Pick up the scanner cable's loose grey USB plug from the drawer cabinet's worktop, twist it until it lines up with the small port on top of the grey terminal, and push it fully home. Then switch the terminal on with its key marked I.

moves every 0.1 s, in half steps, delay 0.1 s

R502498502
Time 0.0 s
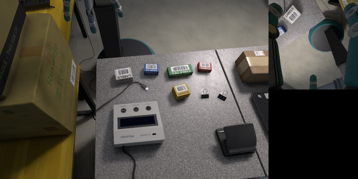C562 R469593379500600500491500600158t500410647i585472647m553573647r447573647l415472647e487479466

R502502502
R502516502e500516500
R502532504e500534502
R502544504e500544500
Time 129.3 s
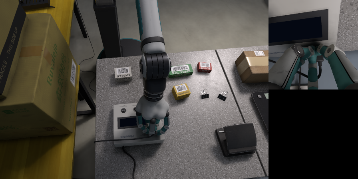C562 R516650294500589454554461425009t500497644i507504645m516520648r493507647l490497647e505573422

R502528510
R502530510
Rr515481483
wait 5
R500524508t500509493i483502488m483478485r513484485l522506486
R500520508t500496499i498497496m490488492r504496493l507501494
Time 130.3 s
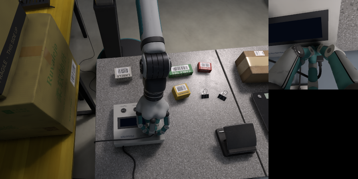C562 R516650295500589454554461425009t500497644i507504645m516520648r493507647l490498647e505572422

R498514506t500481502i515492501m498499497r494511499l490496499
R498508506t500476503i520490502m501503498r490516500l484494500
R498500508t500477504i518491503r491517501
R500496506t500476506i516491504m501502499r492517502
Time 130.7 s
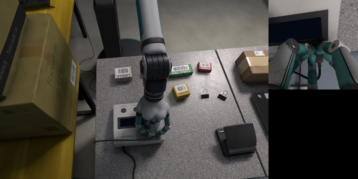C562 R516651294500589455554462425020t500490641i514501643m516522647r488512645l483495645e505573422

R502496504502500500500t500478505i514491504r494514501
R504494502t500482505i512491504
R504492502t500490503i505494502r498506501l501500500
R504492502t500503500i496500499m498497499r502497500l505501498
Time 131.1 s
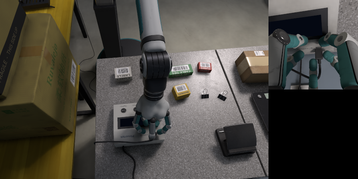C562 R516648295500590456554463424046t500467646i529491646m517524646r482525645l473492647e505572422

R504488502500506496500t500507499i493502498r503496500
R504484504498512492500m498497499
R504484504498518488500r501499500
R504484504500524486500t500502500
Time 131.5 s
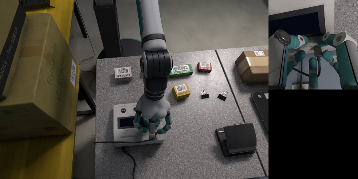C562 R517647295501590456548461421036t500472645i524492645m516521645r485520645l478493645e505569422

R504490506502526484500t500499501i504499502m501502501r498504502l495499502
R504492506500528482500i504499502r497505502
R504494504500528482500r497505503
R504494504500524484500m501501501
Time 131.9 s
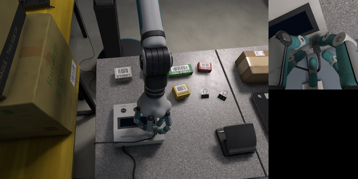C562 R517645295503590456528457414039t500472646i526491646m516522646r484522646l475492646e505568422

R502498506500520488500r500500501
R502496504500516490500r501499499
R502496502500510494500
hold
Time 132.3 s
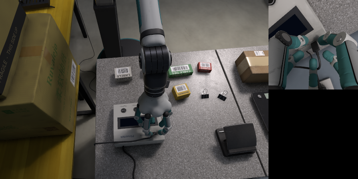C562 R518644295505589455509455411041t500472646i527491646m517523647r483524647l473492647e505566423

hold
R502498504
hold
Rt500501500i499501500m499498500r501499500l502500500
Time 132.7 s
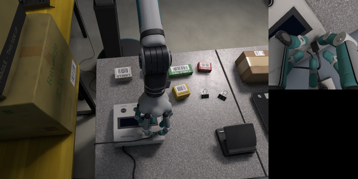C562 R518644296505589455508455411041t500472646i527491646m517523647r483523647l473492647e505566423

R500498502t500505500i496502500m497496500r503496500l505501500
Rm497496500
R498498500t500505500i495501500m497496500r503496500l505502500
R498496500t500505500i495501500m497496500r503496500l505502500
